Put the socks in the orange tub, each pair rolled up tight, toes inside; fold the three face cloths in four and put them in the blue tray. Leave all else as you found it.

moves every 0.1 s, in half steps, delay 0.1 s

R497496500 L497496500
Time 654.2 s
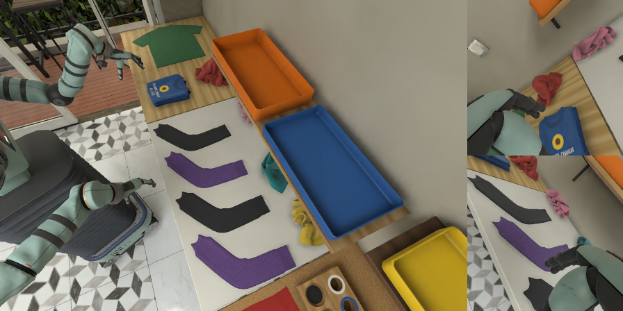C559 R422688323500600500571500570080t513490603i518589604m503590605e380621241 L400652442500600500429500430081t513510603i518411604m503411605e331659417

Le498498510
Le495498521
Le493498525
hold
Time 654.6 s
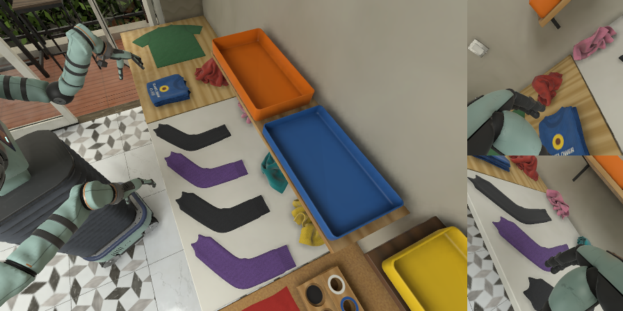C559 R422688323500600500571500570080t513490603i518589604m503590605e380621241 L400652442500600500429500430081t513510603i518411604m503411605e331659419

hold
hold
hold
B506497493
B517490479
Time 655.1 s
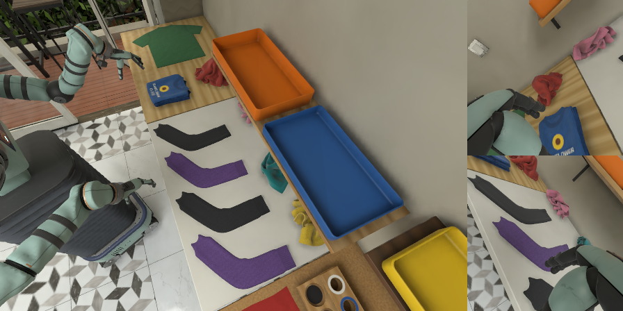C559 R422688323500600500571500570080t513490603i518589604m503590605e380622241 L400652442500600500429500430081t513510603i518411604m503411605e330659421

B528482463
B538476450
B545472441
B549469437
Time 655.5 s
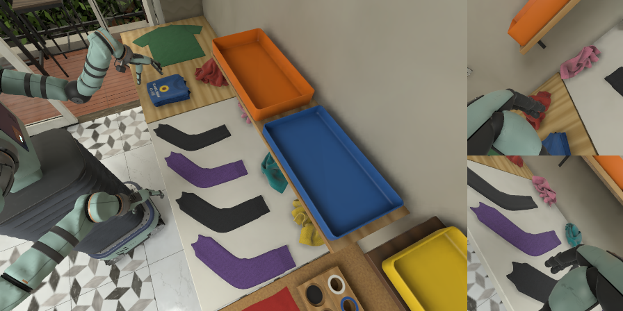C559 R433687311500600500580500561080t513490603i518589604m503590605e382621236 L426652432500600500420500439081t513510603i518411604m503411605e350659420

B549468436
B546470440
B539475448
B530481460
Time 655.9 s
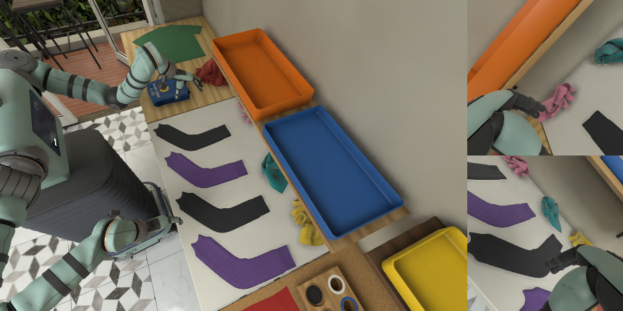C559 R451688291499600500589500545080t513490603i518589604m503590605e384622226 L466653411499600500411499455081t513510603i518411604m503411605e388659412

B519488475
B508495490
hold
hold
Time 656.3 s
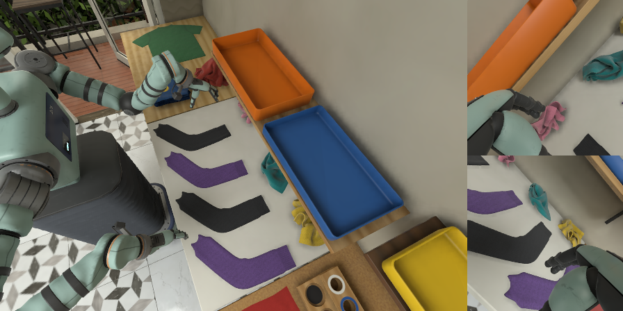C559 R454688282500600500592500539080t513490603i518589604m503590605e383622222 L478652401499600500408500461081t513510603i518411604m503411605e404660407

hold
hold
hold
hold
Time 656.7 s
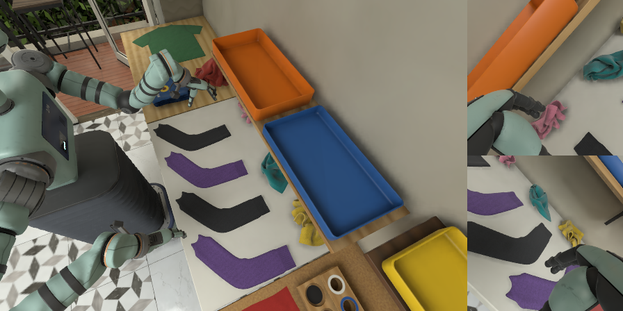C559 R454688283500600500592500539080t513490603i518589604m503590605e384621222 L477652402500600500408500461081t513510603i518411604m503411605e404659407

hold
hold
hold
R499498501 L499500501
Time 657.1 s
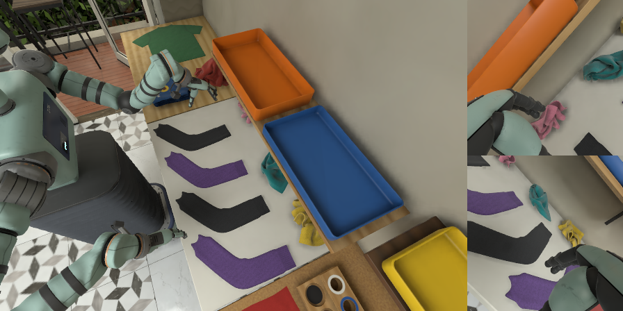C559 R454687283500600500592500539080t513490603i518589604m503590605e384622222 L477652402500600500408500461081t513510603i518411604m503411605e404659407

R500510500e499522501 L500510500e505508523
R499526501e493548501 L499528501e509524540
R499540501499500501500e494564503 L498544504499500501500e512538546
R499548501e496566504 L498550504e512542546
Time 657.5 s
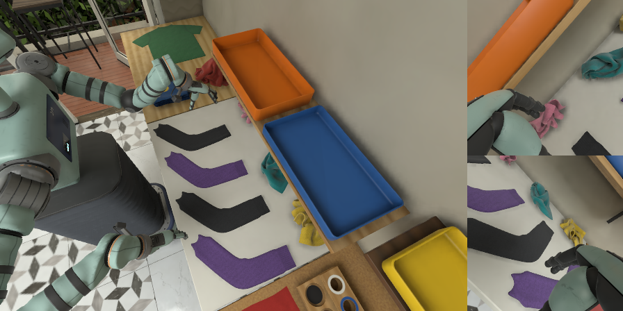C559 R454692283500600500592500539080t513490603i518589604m503590605e384626222 L477657402499600500408500461081t513510603i518411604m503411605e404662412

R497544503e493560504 L500544503e512540540
R496540501e491554505 L497538500e514536536
R497536500e493550504 L494536500e515534535
R497532500e493546507 L496530501e517530536
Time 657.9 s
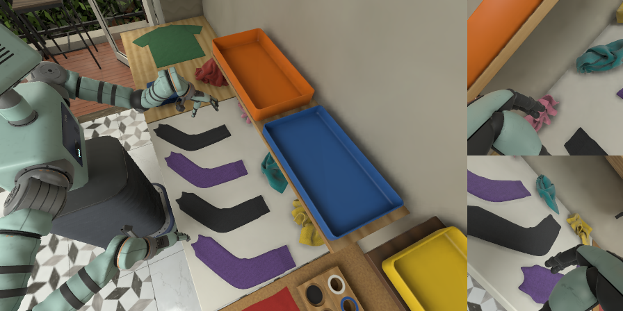C559 R454703283499600499592501539080t513490603i518589604m503590605e382640223 L477668402499600500408499461081t513510603i518411604m503411605e407671421

R497524500501500499500e490542507 L497520500e522520539
R497512500e488530505 L494506500e521498546
R497498503 L494496500501500499500e510484537
R496494501 Le499484517
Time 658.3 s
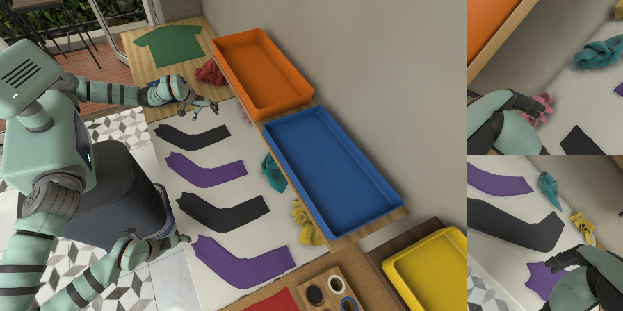C559 R454708283499600500592501539080t513490603i518589604m503590605e379649224 L477673402499600500408499461081t513510603i518411604m503411605e411675430

hold
hold
L493502504499502501500
L474516513497512500500t500497501i500502501m500501500e483514537
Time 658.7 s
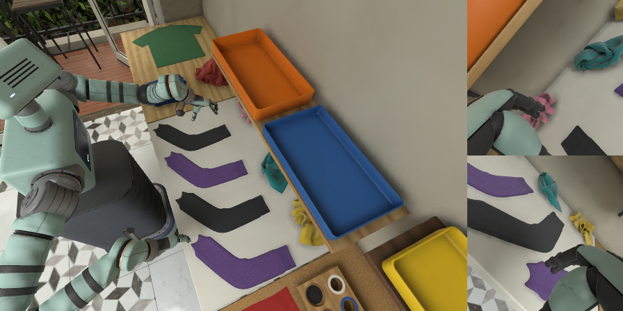C559 R453707283500600500592500539080t513490603i518589604m503590605e379649224 L477672401500600501408500461081t513510603i518411604m503411605e411673432

L448530520499522499500t500490503i500506502m500504501e466522569
L435534524500528500500t500499500i500502501m500501500e454534566
L432536524499530501500t500488502i500508502m500506500
L434536522499528501500t500500499i500500499m500501500
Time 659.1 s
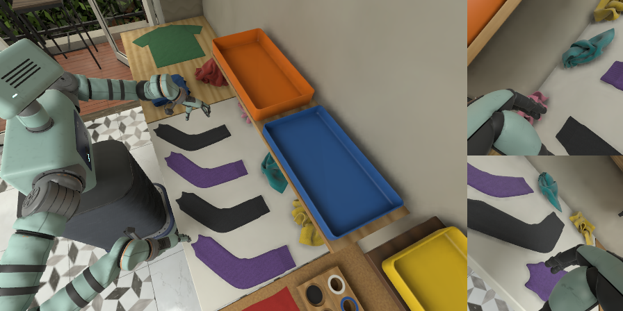C559 R454707283500600500592500539080t513490603i518589604m503590605e379649224 L466679406500600500403500477079t513505605i518415606m503413606e405678443

L437536523500528500500t500498500i500501500m500504500
L437538523501530501500t500502499m500503500
L435538524500530503500t500499500i500498499m500504500e435552521
L435538524499528501500m500504500
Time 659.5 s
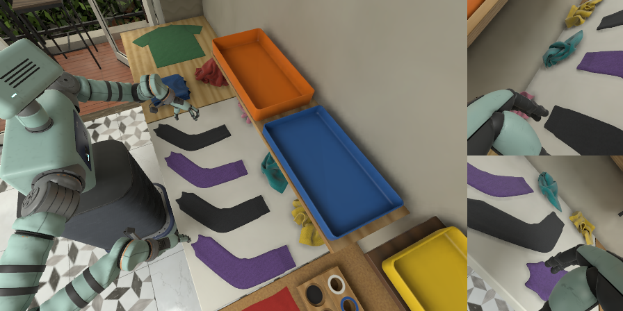C559 R454708283499600500592500539080t513490603i518589604m503590605e379649224 L453687411500600500400500499071t513502605i518420607m504417606e392689451

L435536524499528501500t500496500i500500498m500504500
L435536524500528500500t500498500i500497499m500500499
L437536523500528500500t500487501i500502500m500503500e425542506
L437538523500528503500t500497500i500498499m500504500e423538502
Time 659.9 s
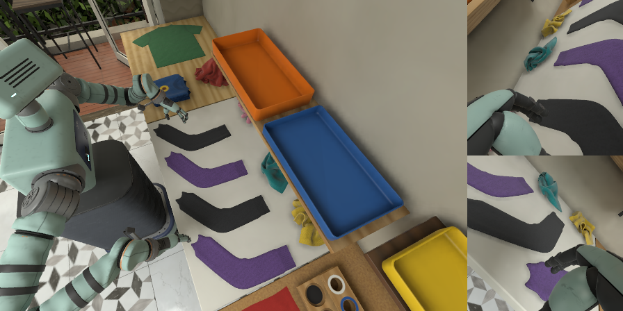C559 R454708283499600500592500539080t513490603i518589604m503590605e379649224 L439696416501600499402501520067t513499605i518420606m504420605e376700455

L437538523500528503500t500498499i500504499m500505500e421532499
L438536524500528500500t500502499i500505499m500501500e418528496
L439536523500528500500t500493500i500503501m500503500e421526494
L454538515501520501500t500499500i500500499e437524484
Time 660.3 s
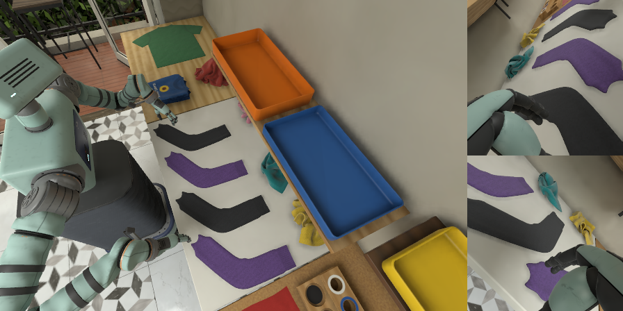C559 R454708283499600500592500539080t513490603i518589604m503590605e379649224 L426704421500600499409501541058t513495604i517424606m504424605e358708455

L471540507501510501500t500499500i500502500m500504500e454524474
L480540505500506500500i500501499e460522471
L480540505499506501500t500499500i500504500m500503500e462520470
L480538505500506500500i500504500
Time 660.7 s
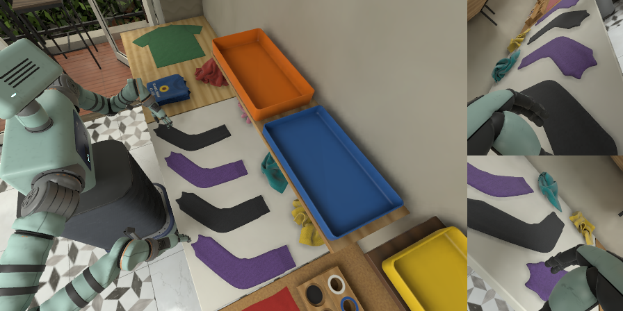C559 R454708283499600500592500539080t513490603i518589604m503590605e380649224 L420713423500600499413501548054t513493605i517426605m504428605e345713450

L481536503501504501500t500493500i500504500m500503500
L487522501t500485498i500508499m500505499
L494506503500502500500t500501500i500501500m500499500
L499498501m500498500
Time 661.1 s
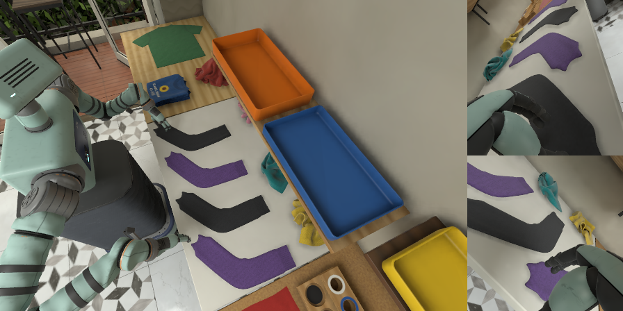C559 R454708283500600500592500539080t513490603i518589604m503590605e380649224 L417720423499600499414500551039t513484604i517433605m504432605e338716445

hold
Li500498500
hold
L497496500
L497494500
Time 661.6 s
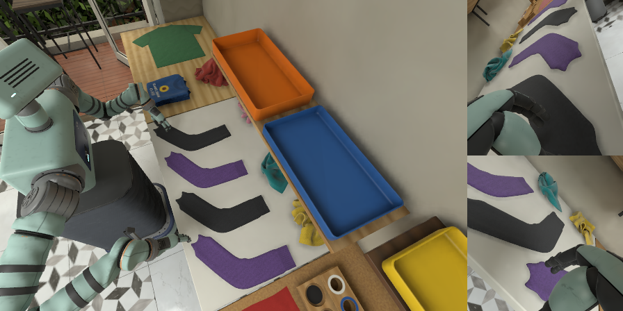C559 R454708283499600500592500539080t513490603i518589604m503590605e380649224 L417720423499600499414500551050t513492605i517429605m504430605e338716445

hold
hold
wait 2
R500498503501502499500
R504502504503504500500e503520500
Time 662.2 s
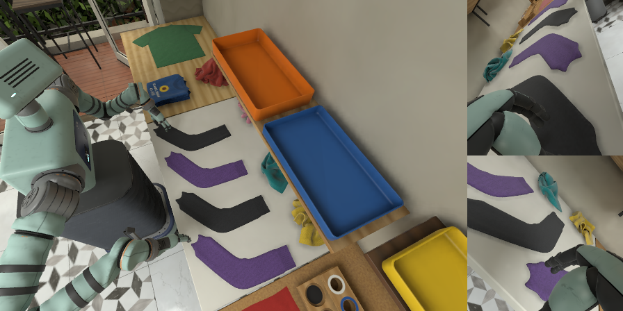C559 R454708283500600500592500539080t513490603i518589604m503590605e380649224 L417719423499600499414500551050t513492605i517429605m504429605e338716446

R508508509506506503500e508532500
R513512515508508503500e515540502
R519516521511510503500e524546505
R523518528514510506500e531556510 Le500502494
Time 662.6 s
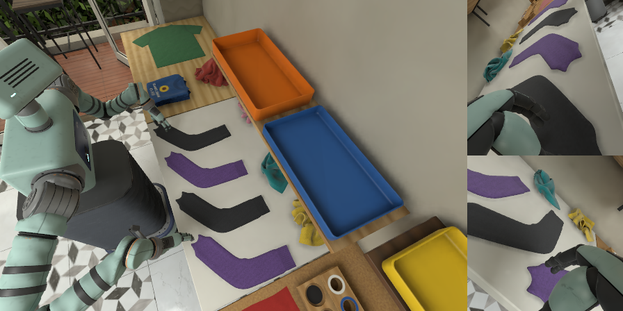C559 R456710286498600505594500534080t513490603i518589604m503590605e382655225 L417719423499600499414500551050t513492605i517429605m504429605e338716446

R525520539515510508500e539566516
R529520549515508508500e550568522
R531524561514506509500e561572528
R535520577515504511500e573572539
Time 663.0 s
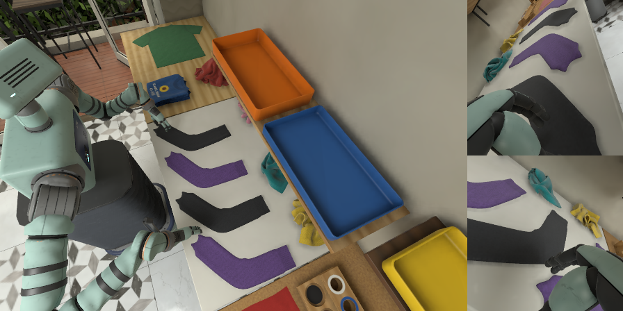C559 R463716295492598517596503527080t513490603i518589604m503590605e390668228 L416719423499600499414500551050t513492605i517429605m504429605e339716445

R536514589514502512500e581570548
R534508599511498509500e588562558
R532500609508496509500e596548564
R529492615504492507500e604536573
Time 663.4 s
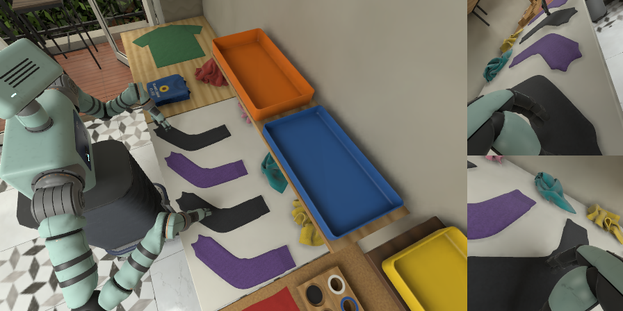C559 R471720316484595525596509528080t513490603i518589604m503590605e408683237 L417719423499600499414500551050t513492605i517429605m504429605e339716445

R526484617500490503500e604522578
R522474616497488500500e602506583
R519466610494488497500e597492585
R515462603490490492500e589478586
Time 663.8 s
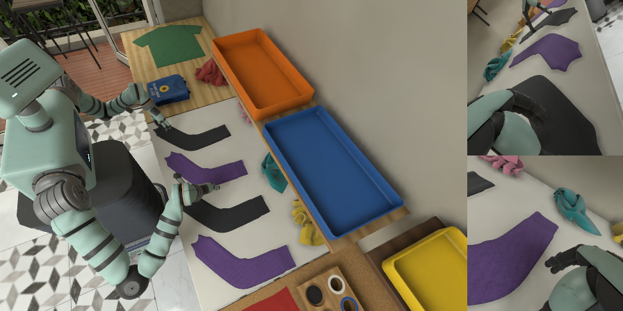C559 R477716341480595522593512535080t513490603i518589604m503590605e431688254 L417719423499600499414500551050t513492605i517429605m504429605e339716445

R513458591488490490500e581468583
R512456581486490488500e571460578
R510458570487492485500e560456572 L497498500
R510458559488494484500e548454565
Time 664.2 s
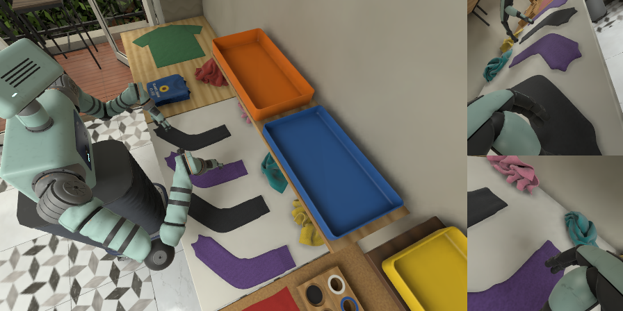C559 R480708360486598511591509541080t513490603i518589604m503590605e449681272 L417719423499600499414500551050t513492605i517429605m504429605e338716445

R508460547489496485500e539458554
R505464536491498487500e530462545
R506470527494498487500e521470535
R503476519496498490500e513478523
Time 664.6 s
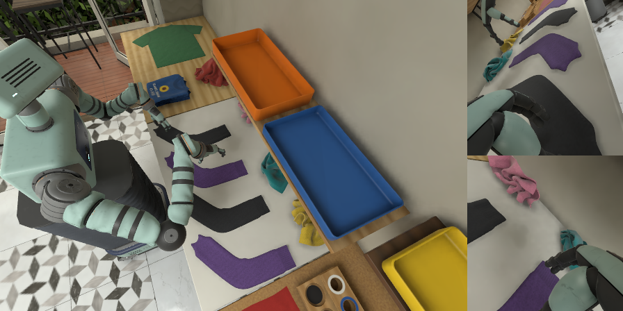C559 R483701370496600502591503542080t513490603i518589604m503590605e458672284 L416720423499600499414500551050t513492605i517429605m504429605e338716445

R500486508497500494500e506488513
hold
R499496499
hold
hold
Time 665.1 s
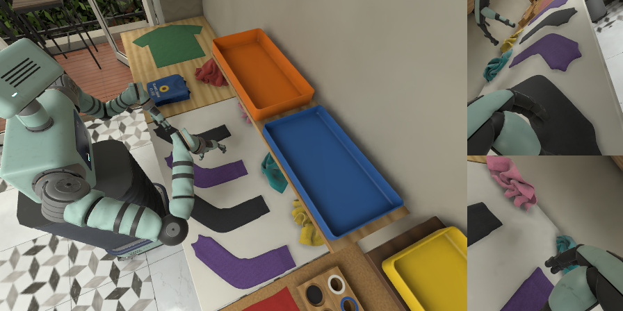C559 R484699371500600500590500543080t513490603i518589604m503590605e460668287 L416720423499600499414500551050t513492605i517429605m504429605e338716445

hold
hold
R497496500
R496494498
hold
R499496499
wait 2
R503504533t500501500i500499500
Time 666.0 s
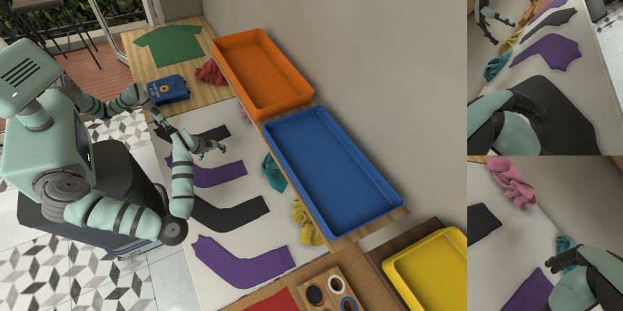C559 R483698371500600500590500543080t513490603i518589604m503590605e460668287 L416720423499600499414500551050t513492605i517429605m504429605e338716445

R507512567t500509503i500494502m500497501
R506516581t500502501i500499501m500498500
R508516582t500505501i500495501m500496500
R508514580t500504500i500497500m500496500
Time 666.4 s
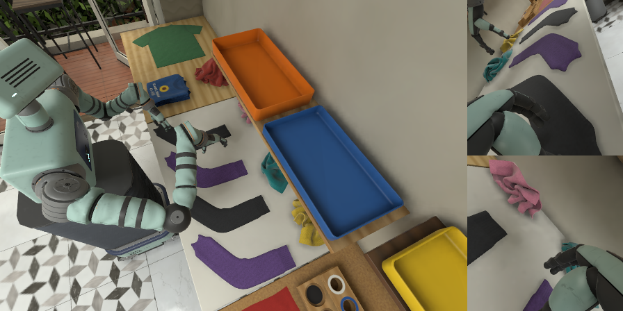C559 R485701383500600500590500543080t513495605i518586605m503588606e461670299 L416720423499600499414500551050t513492605i517429605m504429605e338716445

R508514577i500495500m500494500
R508514577t500504500i500495499
R508516580t500503500m500494500
R508516580t500504500i500498498
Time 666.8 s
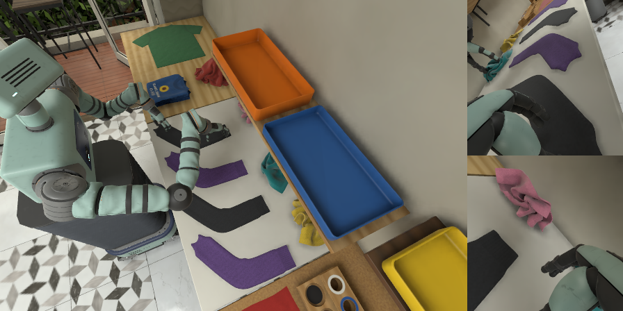C559 R487705400499600500590501543068t513499605i517578607m503582606e460671316 L416720423499600499414500551050t513492605i517429605m504429605e338716445

R508516574i500497499m500495500
R506520551t500503500i500498500m500495500
R504528529t500503500i500497500m500495500
R503530519t500503500m500495500
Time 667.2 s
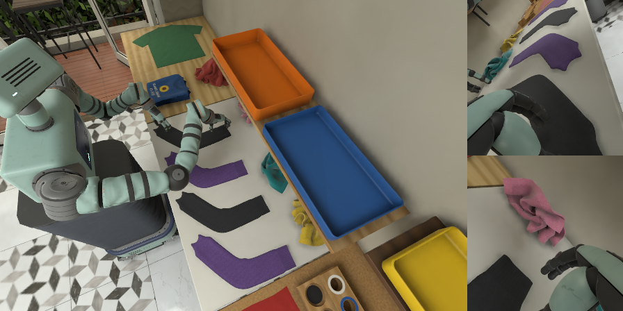C559 R489710416500600499590501543060t513502605i517574606m504576606e456670331 L416720424499600499414500551050t513492605i517429605m504429605e338716445

R504530516t500503500i500497500m500496500
R504530516t500503500
R501528516t500503500
R500516508t501515499i500491499m500495499
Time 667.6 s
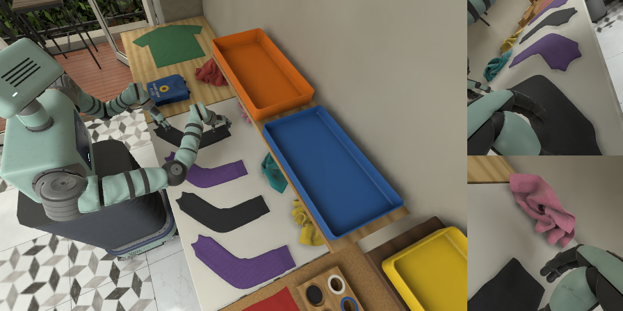C559 R491717420500600500590500543053t513506605i517571606m504571606e453672336 L416720423499600499414500551050t513492605i517429605m504429605e338716445

R499502501500500500500t500499500i500501500m500499500
Rt500499500i500502500m500501500
R499496496
hold
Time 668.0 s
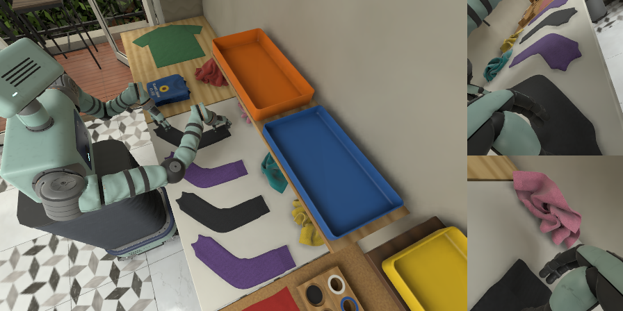C559 R491720421500600500590500543047t513510605i517569606m504569605e452673338 L416720423499600499414500551050t513492605i517429605m504429605e338716445

Rt500499500
hold
R499496496
hold
hold
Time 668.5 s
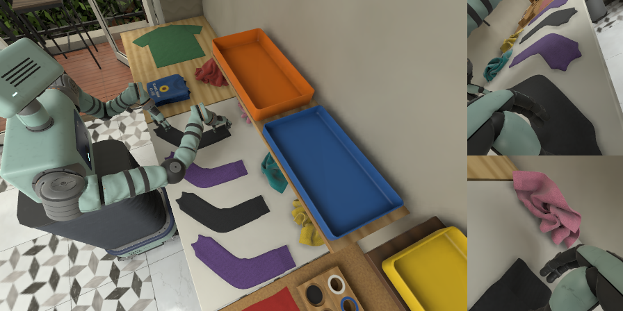C559 R491720421500600500590500543050t513508605i517570606m504571605e452673338 L416720423499600499414500551050t513492605i517429605m504429605e338716445

hold
R500506497 L499506499
R500516497 L499516499
R497520497 L497520497
R497518497 L500518497
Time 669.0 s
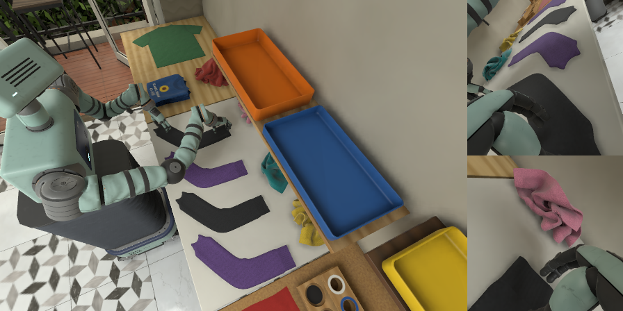C559 R491722421500600500590500543050t513508605i517570606m504571605e451674338 L416722424499600499414500551050t513492605i517429605m504429605e337717443

R499512499 L500514497
R499508499 L499508499
R497506497 L499504499
R497504497 L499504499
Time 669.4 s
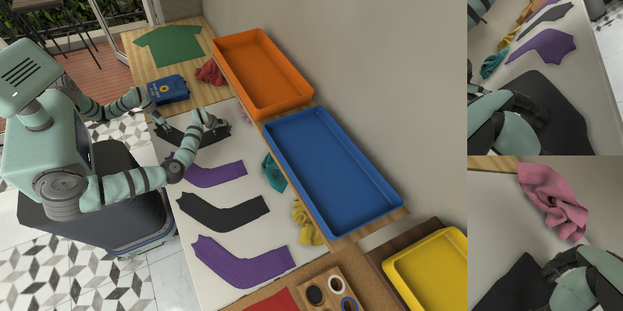C559 R491725421500600500590500543050t513508605i517570606m504571605e450675339 L416725423499600499414500551050t513492605i517429605m504429605e335718441

hold
Rm500499500
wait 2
Rt500499499i501499499 Li501501500
Rt500502499i501498499m500497500 L500500500t500498500i501503500m500502501
R497502497t500504500i500498500m500498500 L501500499t500493499i500505500m500502500
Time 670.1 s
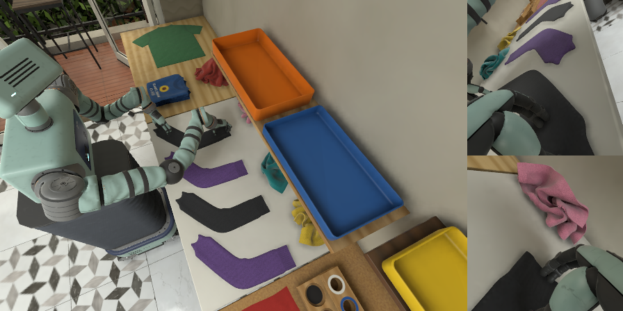C559 R491726421500600500590500543050t513508604i518571605m504571605e450675339 L416726423500600499414500551050t513492605i518429605m504429605e335718440

R496500496t501513499i500492500m500495500 L503500497t501485498i500509499m500505499
R493500495t501521497i499487499m500493499 L504500496t501478496i499514498m500507499
R493500495t501521496i500486498m500492499 Lt501481496i500514498m500508499
R495500494t501517496i500488498m500491499 L503498497t501486496i500512498m500508499
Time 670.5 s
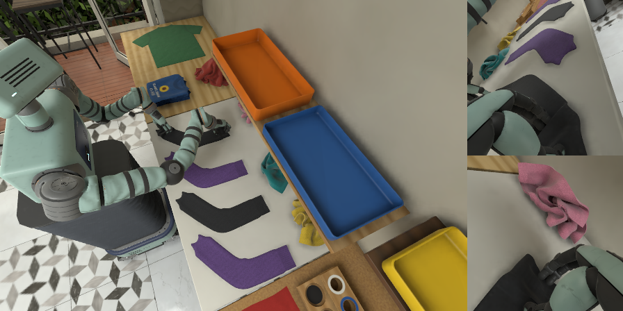C559 R490726421500600500590500543028t514522603i517561604m504565604e450676338 L417726423500600499414500551025t514475602i517439604m504436604e336718440

R495500494t501511497i500491498m500492499 L503498494t501491498i500509498m500507499
R493498495t500506499i500494499m500493500 L503498494t500497500i500505499m500505500
R493498495t500504500i500495500m500495500 L503496494t500498501i500504500m500504501
R493498495t500501500i500497500 L503496494m500503501
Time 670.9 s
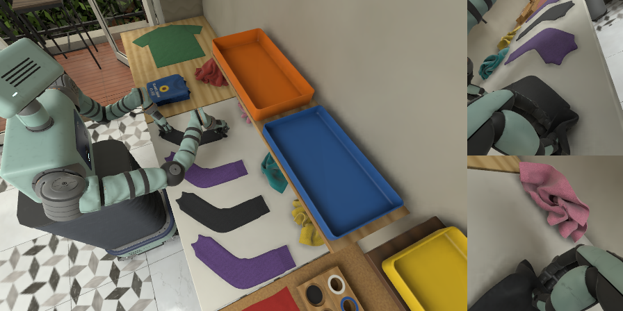C559 R489726420500600500590500543005t514535600i517551603m504556603e450676337 L418726422499600499414500551007t514466600i517449603m504444603e337718440

R493498495t500502500i500496500m500496500 L503498497t500497500i500504500m500503500e508504490
R493498495i500497500 L503498497m500503500e508504490
R493498495t500503500m500497500 L503498494t500496499i500505499m500504500e507502496
R495498494t500507498i500494498m500496499 L503498494t500493497i500506498m500504499
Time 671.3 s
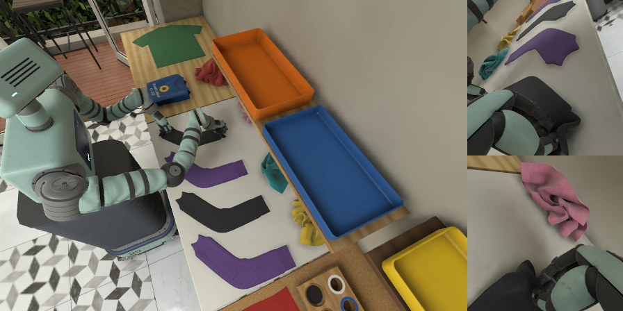C559 R488726420500600500590500543003t514535601i518549604m504552603e451677336 L419726422499600499414500551003t514465601i518451604m504448604e338719439

R495498494t500508497i500493497m500496499e503496497 L504498496t501491497i499507498m500504499
Rt500509496i499492497m500496499 L504498496t501490496i499508497m500503499
R494498497t500510496 L504498496m500503499
R493498495i499491497m500496499 L504498496t501490496i500509497
